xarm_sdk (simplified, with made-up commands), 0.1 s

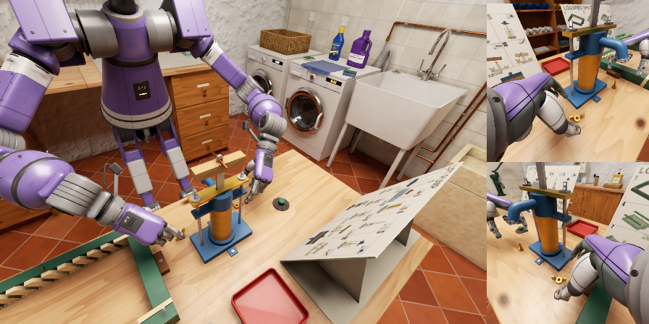R 510 -110 73, -19 46 -86, 93 38 0, 49, tips 15 3 125, 15 90 125, 6 44 74, -10 40 66. L 507 133 74, -18 -47 -86, -93 36 0, 44, tips 15 -7 125, 16 -90 126, 6 -43 75, -10 -40 66. Base. Camera 877 -166 572, -61 48 -63, 58 81 5
right.set_servo_cartesian([509.9, -109.8, 73.0, -179.8, -30.2, 112.1])
right.set_gripper_position(431)
right.move_thumb(15.1, 2.9, 124.7)
right.move_index(15.0, 89.6, 125.4)
right.move_middle(6.1, 43.5, 74.3)
right.move_ring(-10.0, 40.3, 65.6)
left.set_servo_cartesian([507.3, 133.4, 73.6, 180.0, -30.1, -111.2])
left.set_gripper_position(390)
left.move_thumb(15.4, -7.4, 124.5)
left.move_index(15.6, -89.5, 125.6)
left.move_middle(5.8, -43.4, 74.8)
left.move_ring(-10.1, -40.4, 66.0)
base.move(0.0, 0.0, 0.0)

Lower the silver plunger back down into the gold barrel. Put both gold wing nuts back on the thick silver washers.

right.set_servo_cartesian([512.9, -107.4, 61.6, -179.8, -30.2, 115.2])
right.set_gripper_position(304)
right.move_thumb(15.1, 13.1, 124.7)
right.move_index(14.9, 77.6, 125.4)
right.move_middle(6.0, 43.6, 74.7)
right.move_ring(-10.0, 40.3, 65.7)
left.set_servo_cartesian([510.3, 130.7, 61.6, 180.0, -30.2, -114.2])
left.set_gripper_position(233)
left.move_thumb(14.8, -21.1, 124.6)
left.move_index(15.0, -78.6, 125.7)
left.move_middle(5.9, -43.0, 75.0)
left.move_ring(-10.0, -40.4, 65.9)
